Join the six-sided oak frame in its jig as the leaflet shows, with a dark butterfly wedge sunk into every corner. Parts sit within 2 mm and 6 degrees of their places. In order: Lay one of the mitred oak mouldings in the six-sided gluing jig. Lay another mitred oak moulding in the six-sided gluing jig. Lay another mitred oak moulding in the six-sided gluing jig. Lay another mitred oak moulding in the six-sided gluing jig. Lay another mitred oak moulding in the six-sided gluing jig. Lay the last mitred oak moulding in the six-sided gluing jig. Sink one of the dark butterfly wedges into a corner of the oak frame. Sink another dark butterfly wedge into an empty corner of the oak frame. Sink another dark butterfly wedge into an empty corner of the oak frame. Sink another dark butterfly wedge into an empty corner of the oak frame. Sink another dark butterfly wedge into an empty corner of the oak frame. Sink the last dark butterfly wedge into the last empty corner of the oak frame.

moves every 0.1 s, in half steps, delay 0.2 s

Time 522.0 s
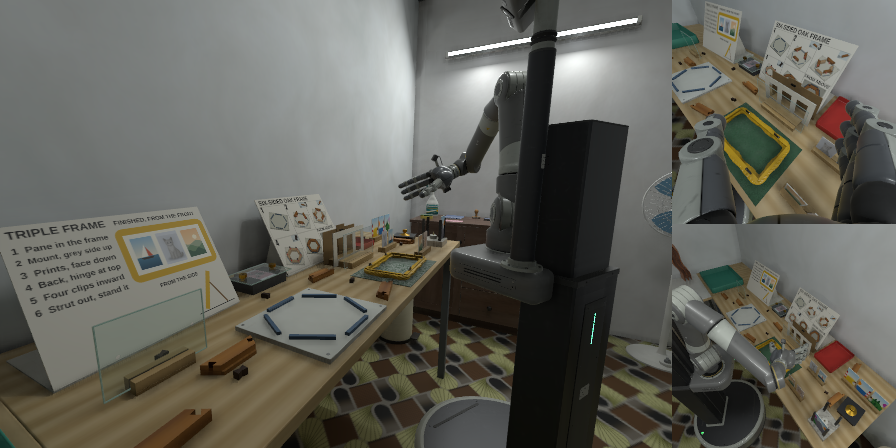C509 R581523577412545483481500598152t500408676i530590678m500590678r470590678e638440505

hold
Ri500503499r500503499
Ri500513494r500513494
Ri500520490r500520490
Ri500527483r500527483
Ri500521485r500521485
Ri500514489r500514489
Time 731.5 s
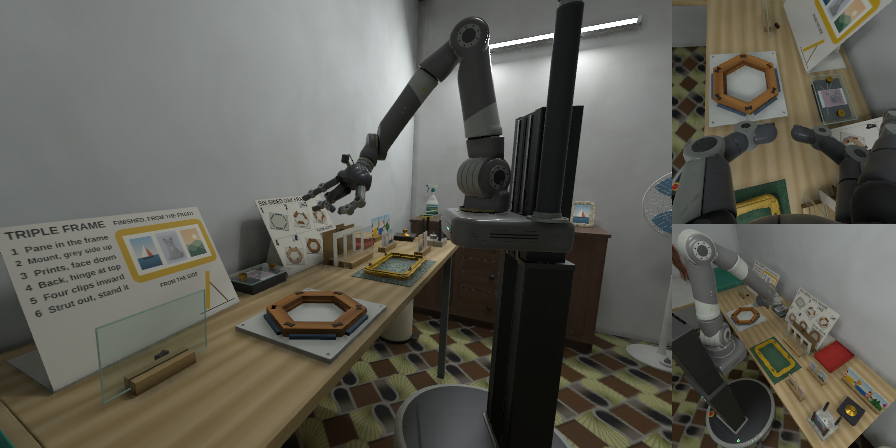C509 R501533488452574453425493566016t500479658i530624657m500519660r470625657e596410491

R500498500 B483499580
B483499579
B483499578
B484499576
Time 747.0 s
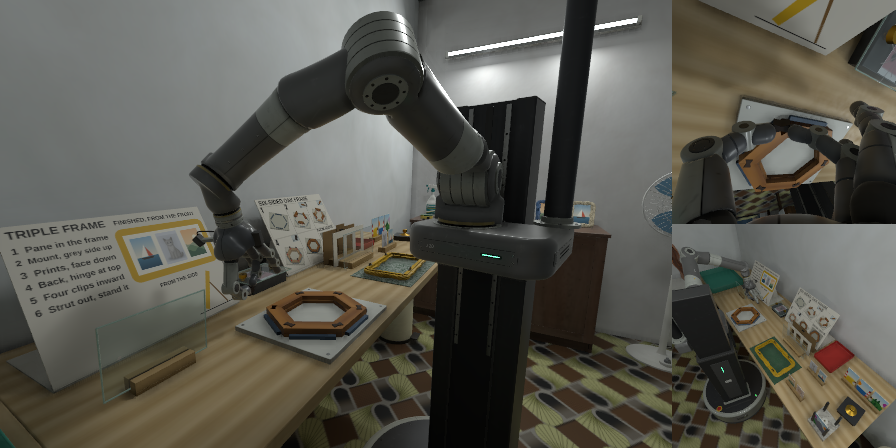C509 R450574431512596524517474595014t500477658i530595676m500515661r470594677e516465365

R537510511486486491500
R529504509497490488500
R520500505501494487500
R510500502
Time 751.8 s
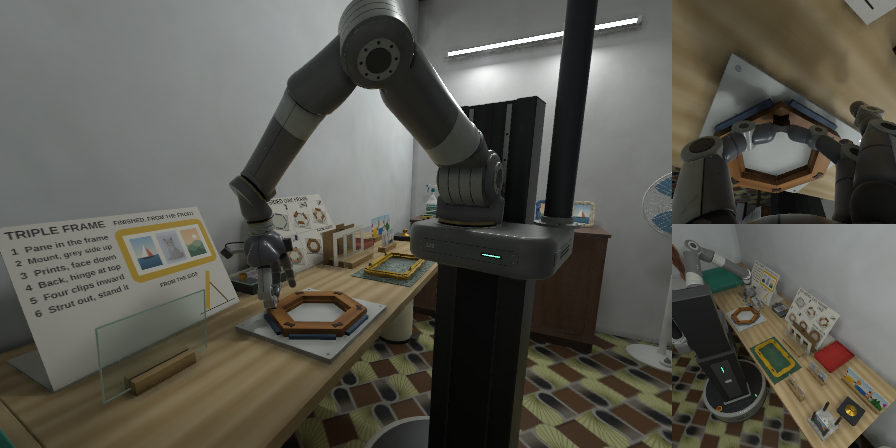C509 R463581434513599510499490599014t500477658i530595676m500515660r470594677e514456374

R500498500498502499500
R500500500
hold
Rr500501499
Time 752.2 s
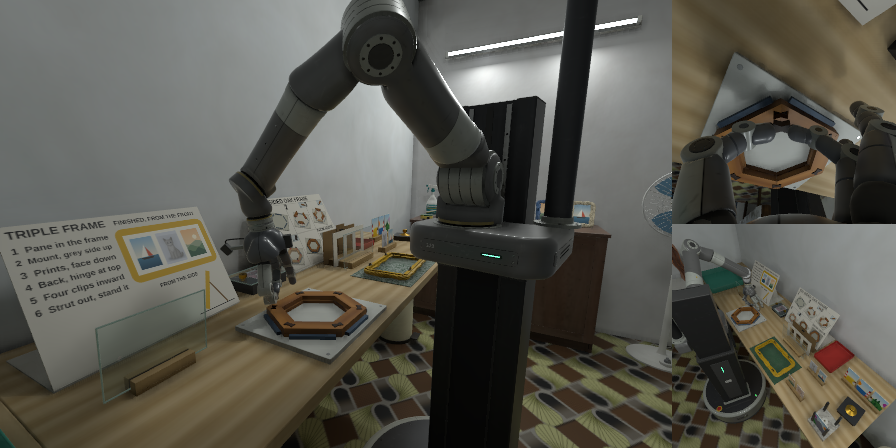C509 R463579434514599510500490600014t500477658i530595676m500515661r470594677e515455374

R500504500496500500500
R497510501491502500500
R496510503492502498500i500501500
R498510504
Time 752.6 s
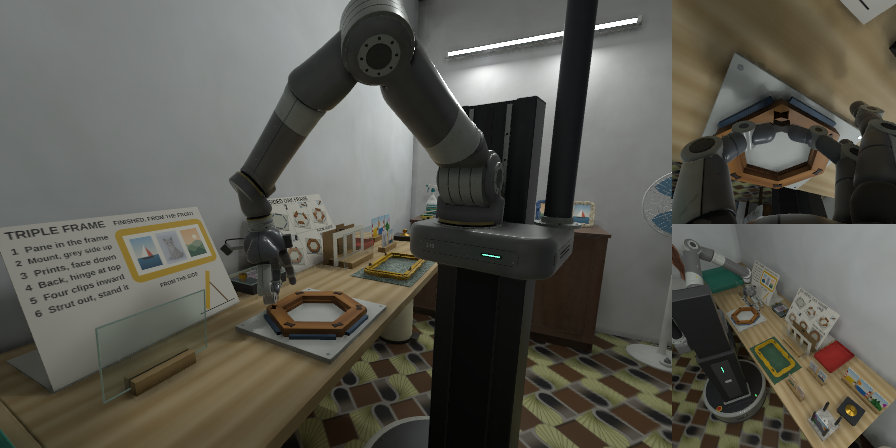C509 R463579434514599508500492600014t500477658i530595676m500515661r470595676e514454375

R500510500
R500510500
R500508500
R500508500
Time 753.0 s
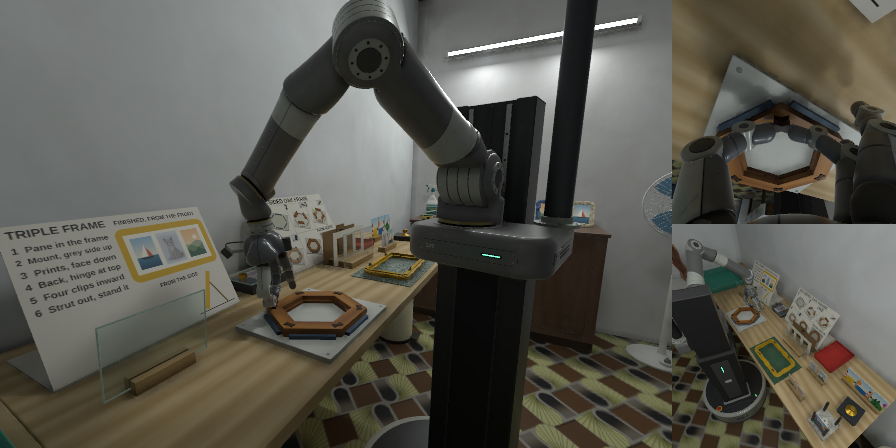C509 R462582435515599505501495600014t500477658i530596676m500515661r470595676e512455378

R500506500
R500506500
R500508500
R500512500
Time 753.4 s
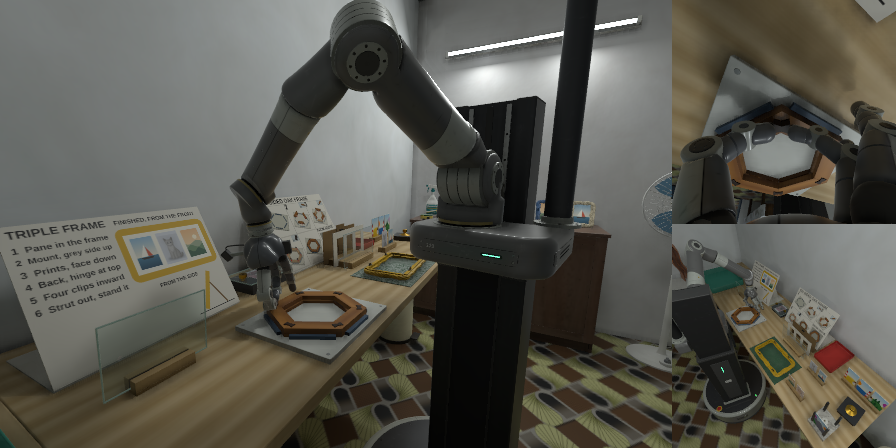C509 R462583435515599505501495600014t500477658i530596676m500515660r470595676e511456378

R500500500t500506497m500491496
R502496501500500500500i500499500
hold
Rr500499501
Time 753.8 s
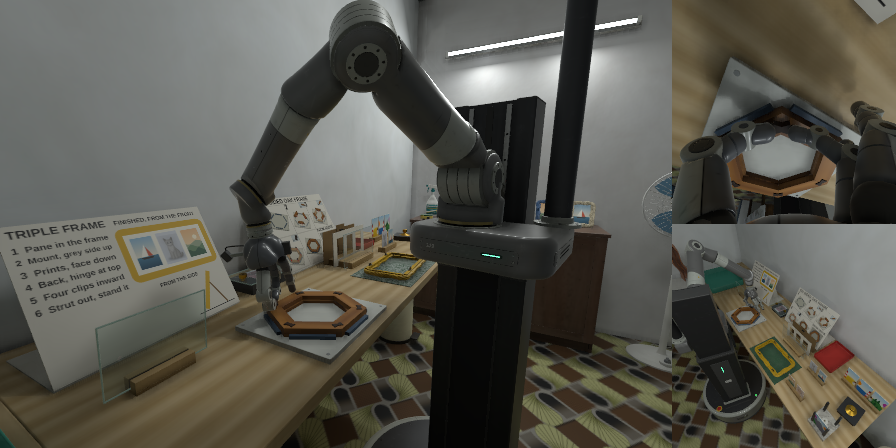C509 R462583435515599505501495600015t500477658i530596676m500515660r470595676e511456378

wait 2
R501502498
R501504498
R500506500
R500508500
R501510498
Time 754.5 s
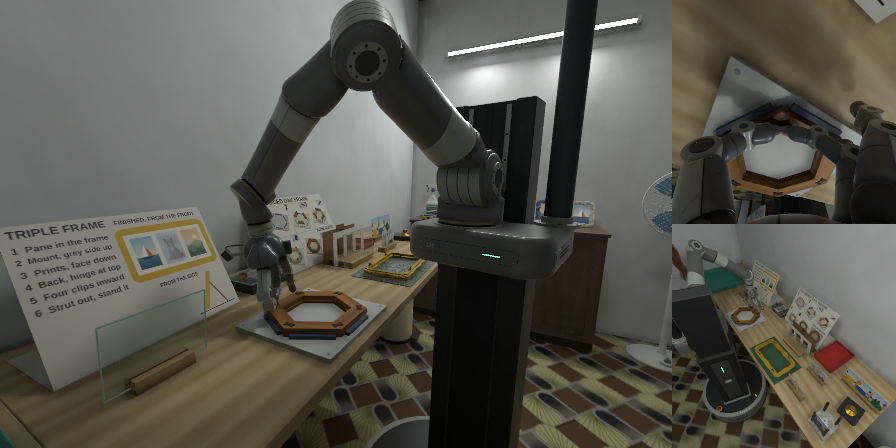C509 R462583435514599505501495600014t500477658i530595676m500515660r470594677e511456378

R500500500
hold
hold
hold
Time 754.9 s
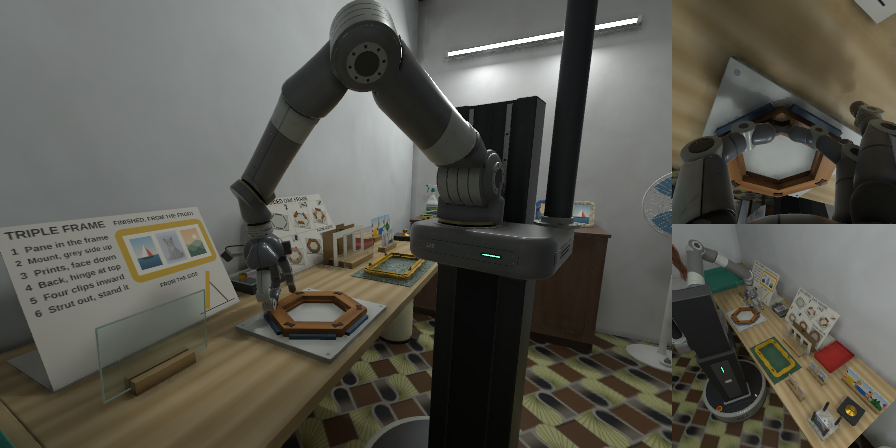C509 R462583435514599505501495600014t500477658i530595676m500515660r470594677e511456378

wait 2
R503500499
R503502499
hold
R500504500
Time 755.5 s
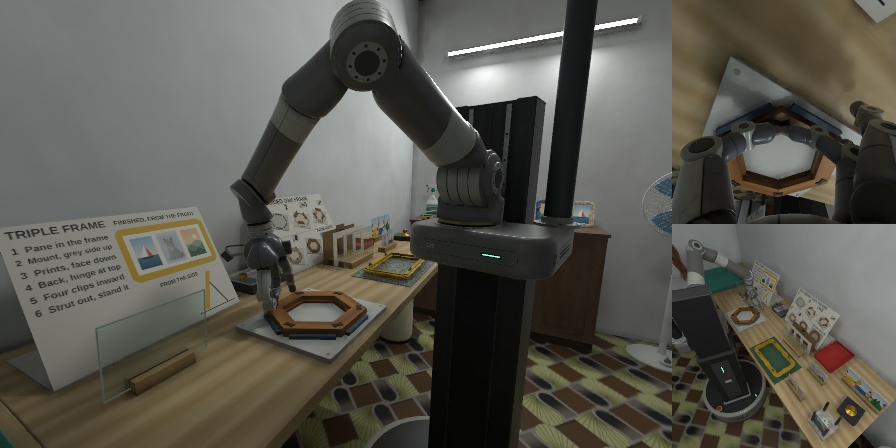C509 R462583435514599505501495600014t500477658i530595676m500515660r470594677e511456378

hold
R502502501
R502500501
R503500499
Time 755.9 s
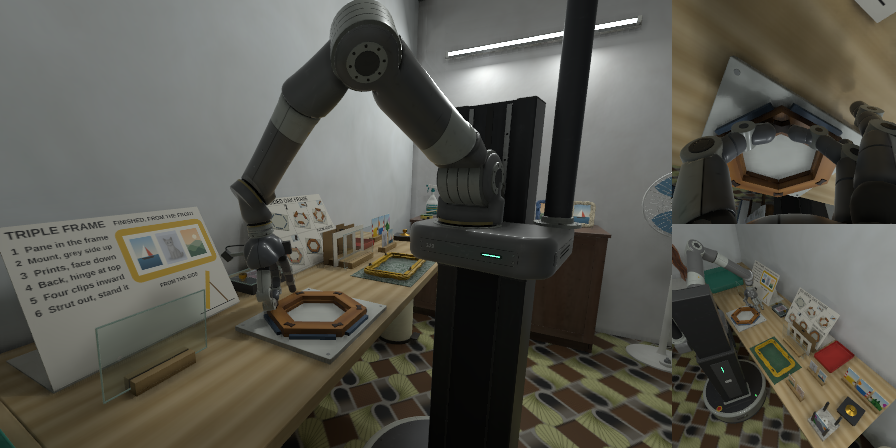C509 R462583435514599505501495600014t500477658i530595676m500515660r470594677e511456378

hold
R499496497
R498498499
R498502499
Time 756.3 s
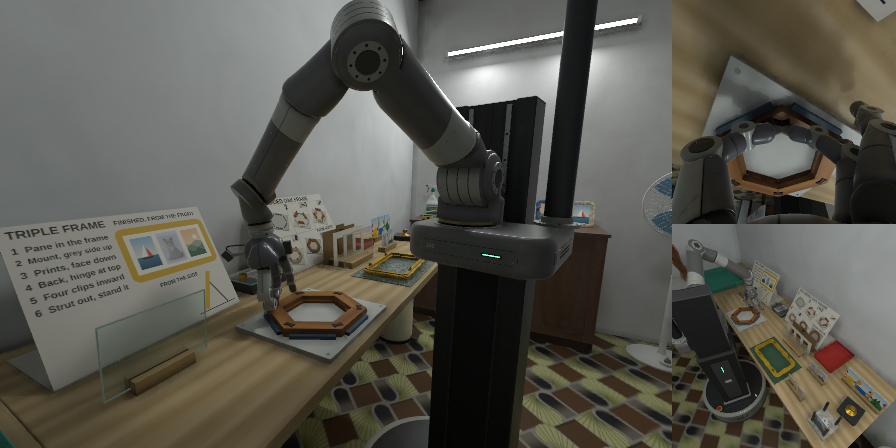C509 R463583435514599505501495600014t500477658i530595676m500515660r470594677e511456378

R500504500
R500504500
hold
hold
R499502502
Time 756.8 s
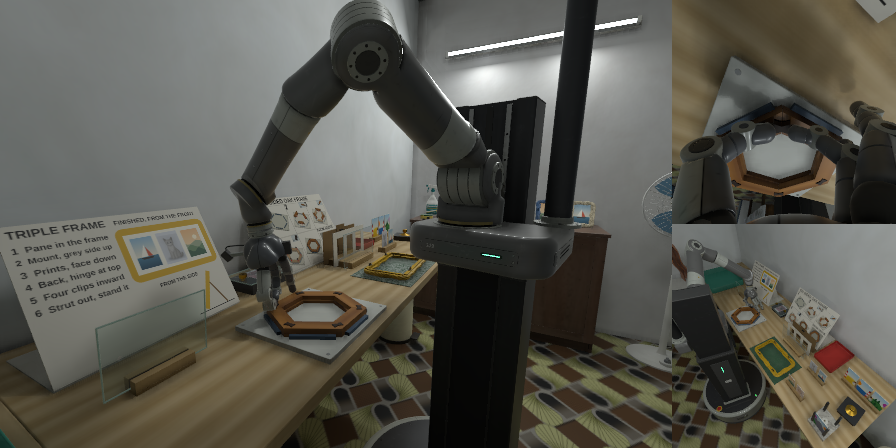C509 R462583434514599505501495600014t500477658i530595676m500515660r470594677e511456378

R499500502
R497500501
R498498504
R502496505
R503498504
hold
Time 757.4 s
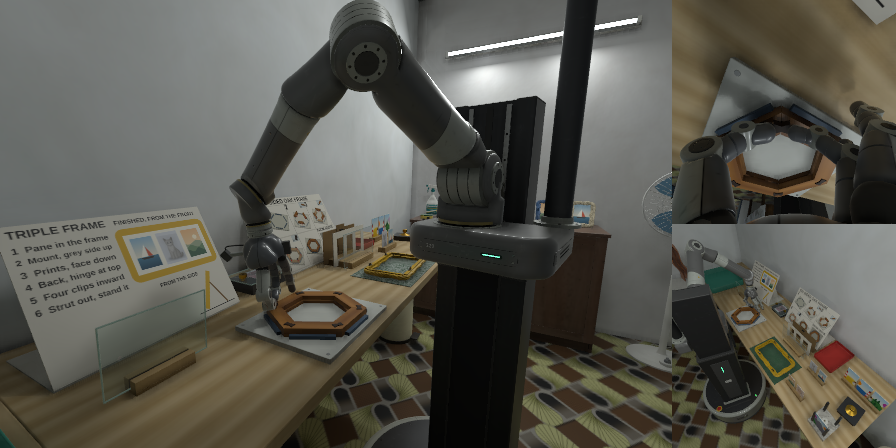C509 R462583435514599505501495600014t500477658i530595676m500515660r470594677e511456378

R500504500m500492496
R500504500
R500504500m500492497
hold
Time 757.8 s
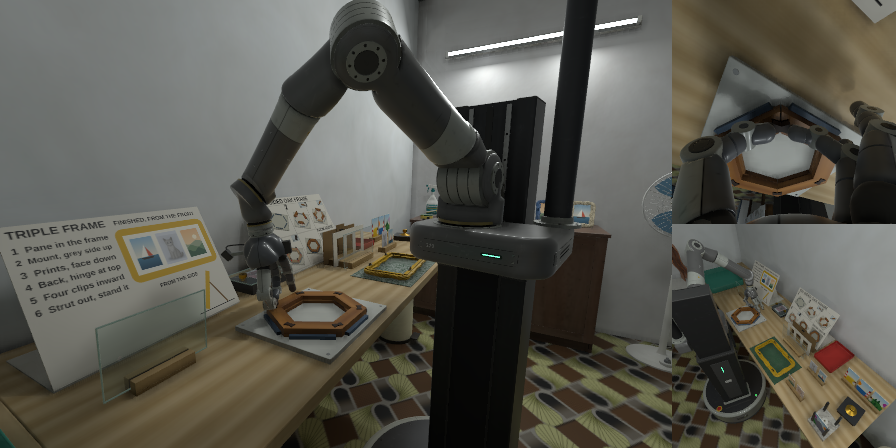C509 R462583435514599505501495600014t500477658i530595676m500515660r470594677e511456378

R502502501
R503500499
R505500498
hold
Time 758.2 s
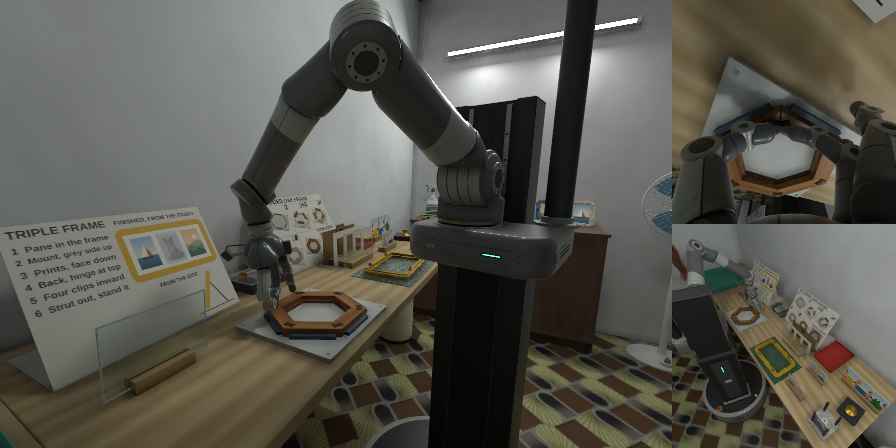C509 R462583435514599505501495600014t500477658i530595676m500515661r470594677e511456378

R504498497
R501500498t500505498m500493497
hold
R500504500t500504498
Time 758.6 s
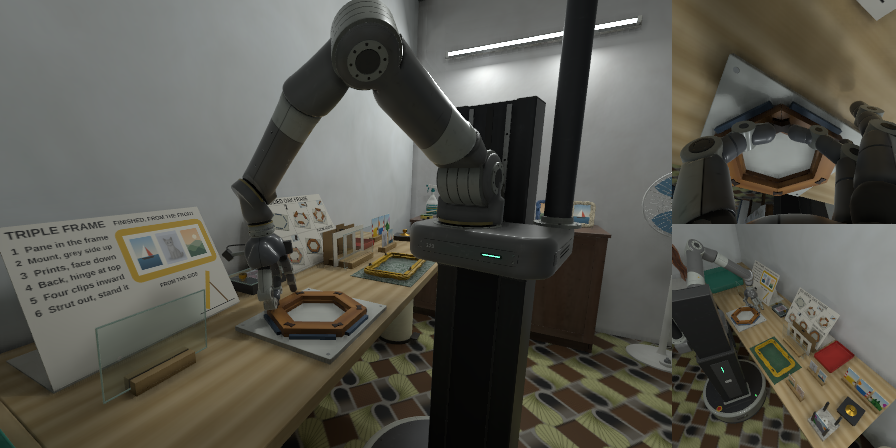C509 R463583435514599505501495600014t500477658i530595676m500515661r470594677e511455378

Rm500495497r500501499
R498504499i500502499m500494497r500502499
R498502499
R501498498t500505498i500501500m500492497r500501500
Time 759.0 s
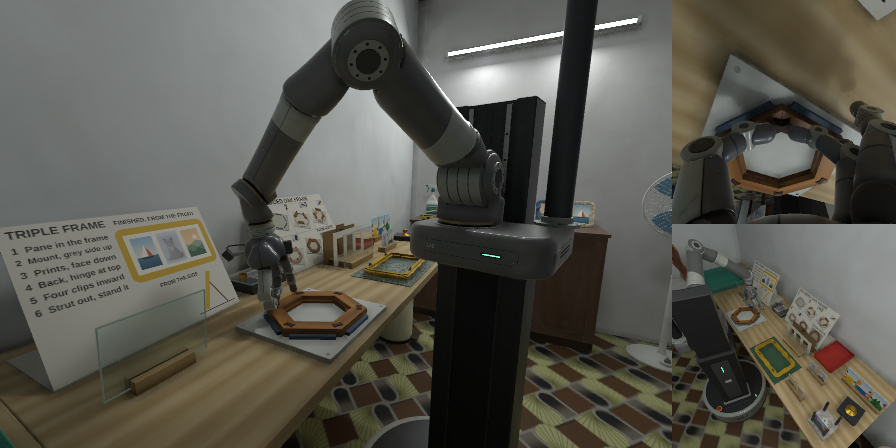C509 R463583435514599505501495600014t500477658i530595676m500515661r470595676e511456378

R499500497t500506497m500491496r500499500
R498498499t500504498i500498501m500494497
R496496498t500502499i500501499m500496498r500502499
R497498496i500506497r500507497
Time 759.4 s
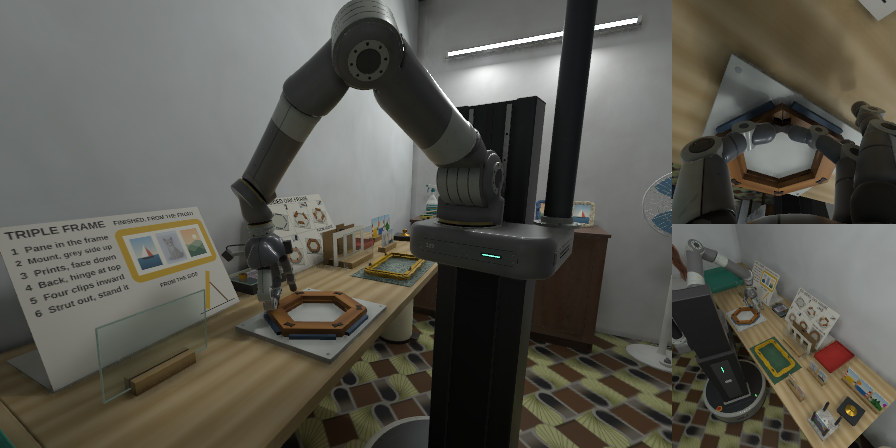C509 R463583434514599505501495600014t500478658i530596676m500515661r470596676e511456378

R499502497i500510495r500510495
R500504500i500510495r500509495
R500504500t500503499i500507496r500507496
R500504500i500502499m500495497r500503499
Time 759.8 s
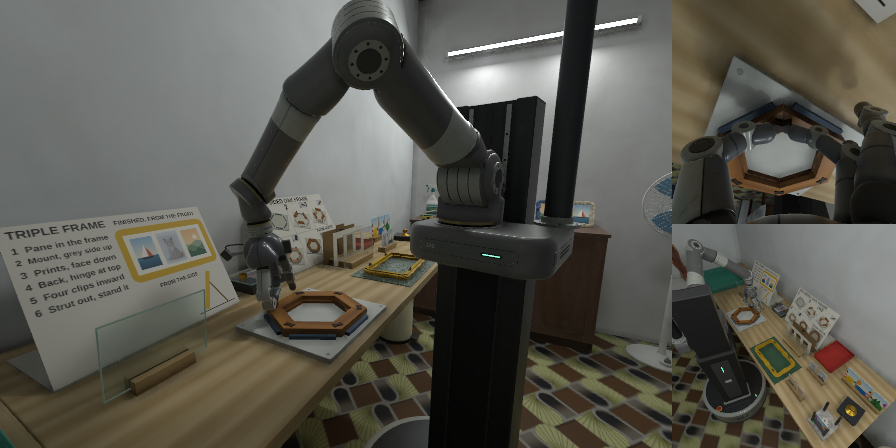C509 R462583434514599505501495600015t500477658i530601673m500515661r470601673e511456378

R500502500t500504498i500497502m500493497r500497502
R497498501t500505498i500493504m500492496r500494504
Ri500493504m500491496
Ri500494503r500495502
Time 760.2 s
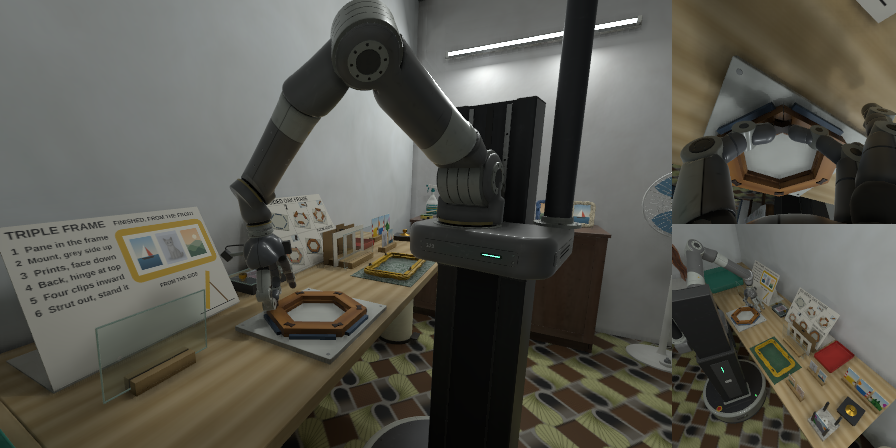C509 R462583434514599505501495600015t500478658i530606671m500515661r470607671e511456378

R499498502i500495502m500492496r500497501
Ri500496502r500497501
R499500502t500504498i500497501m500493497r500495502
R500502500
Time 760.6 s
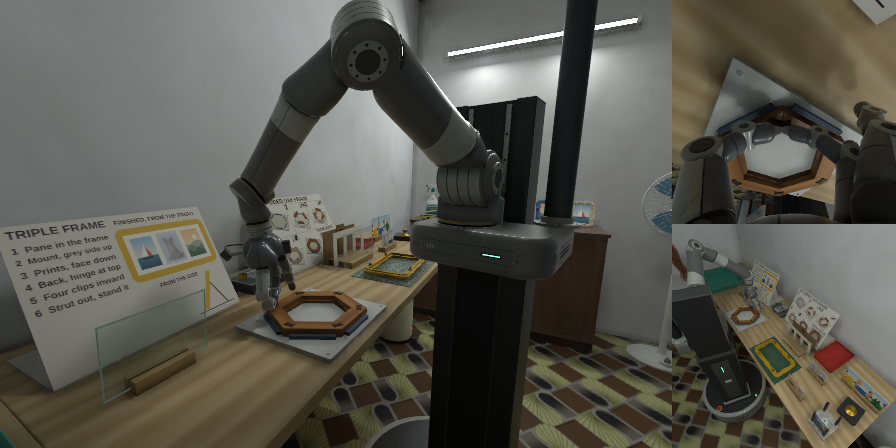C509 R462583434514599505501495600014t500477658i530598675m500515661r470599674e511456378

R500504500m500494497
R500504500r500499500
R500504500i500502499r500501499
R500504500i500503499r500503499
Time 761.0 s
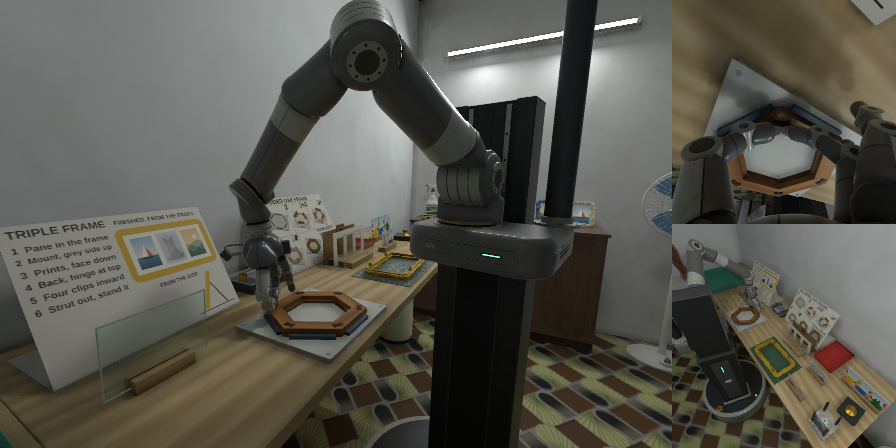C509 R462583434514599505501495600014t500477658i530595676m500515661r470595676e511456378

Ri500502499
R501504498i500500501m500493497r500501500
Rt500505497i500498501m500492496r500498501
hold
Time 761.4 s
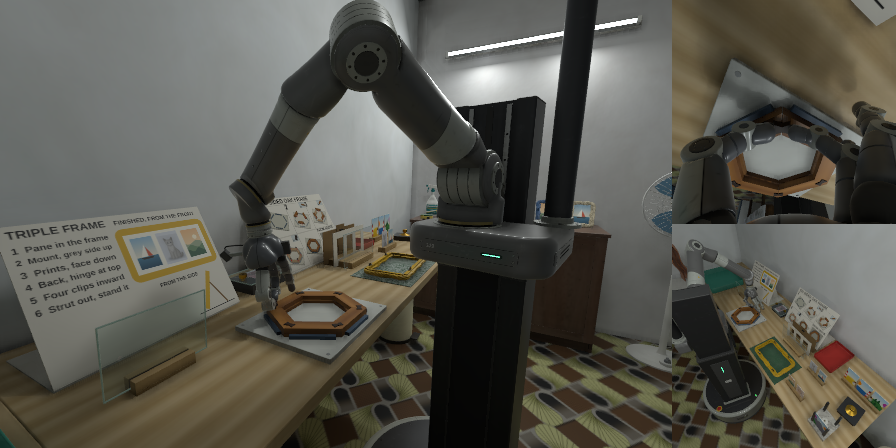C509 R462583434514599505501495600015t500477658i530597675m500515661r470597675e511456378

Rr500498501
Ri500499500m500491496
Rt500506498
Rt500506497r500499500
R502504501
R503504499
R500502500
R501500503
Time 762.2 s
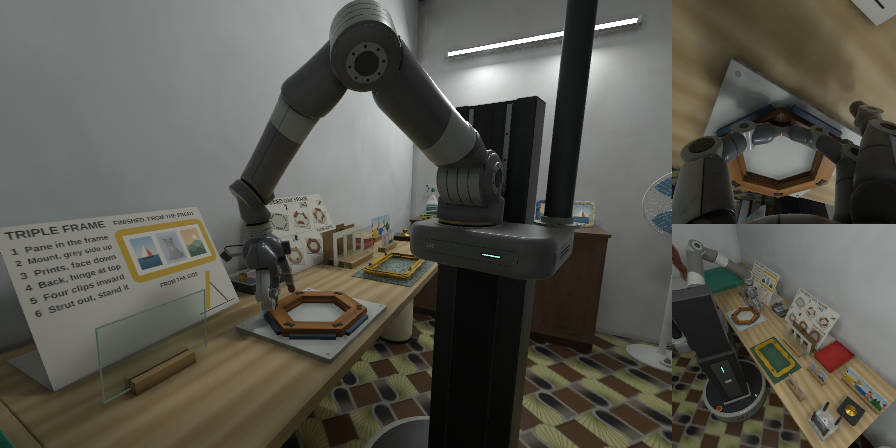C509 R462583434514599505501495600015t500478658i530594676m500515660r470594676e511456378

hold
R503498504
R503496504
hold
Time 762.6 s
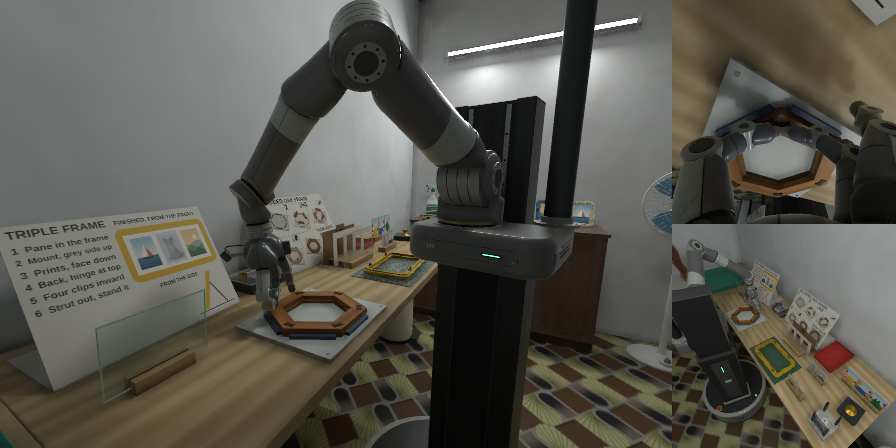C509 R462583435514599505501495600015t500478658i530594676m500515661r470594676e511456378

R502502501
R500504500t500505498
R500504500m500492496
R500504500
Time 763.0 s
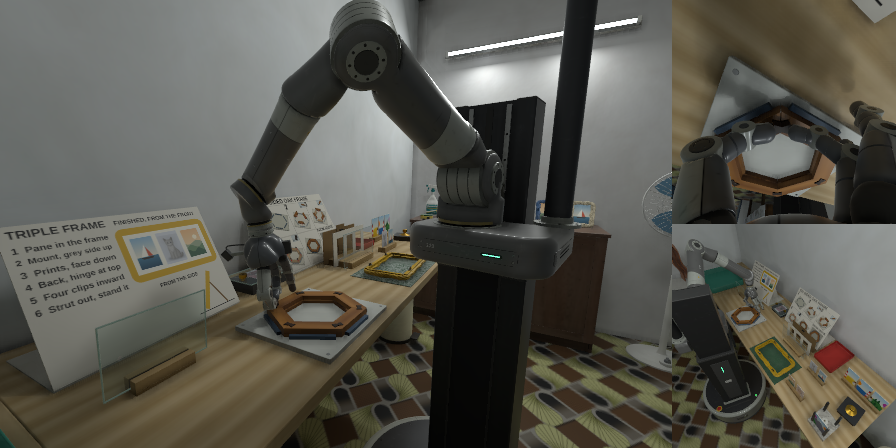C509 R462583435514599505501495600015t500477658i530594676m500515661r470594676e511456378

R497504501
R498502499
R502500501
hold
